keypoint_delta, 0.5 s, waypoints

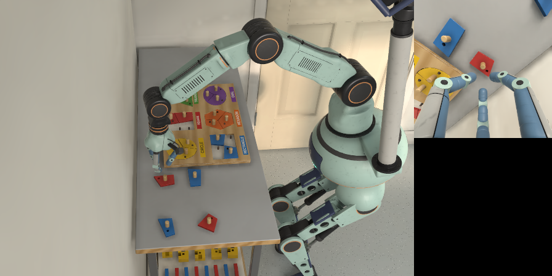R -136 1127 1115, 0 100 0, -96 0 -29, 30, tips 0 -23 147, 20 11 147, -20 11 147. Base. Camera 1952, 1 67 74, 100 -1 0

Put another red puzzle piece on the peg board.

R507523494496501499504500501t500500500i500500500m500500500 B500500500
